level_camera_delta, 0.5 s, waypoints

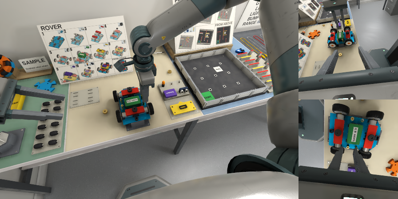R -22 488 386, -1 100 0, -27 -1 96, 34. L -303 393 263, 79 57 22, 27 0 -96, 70. Base. Camera 589, 0 80 60, 100 0 0

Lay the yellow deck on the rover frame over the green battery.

R689534495500500499500 L501500500500500500500 B500500500
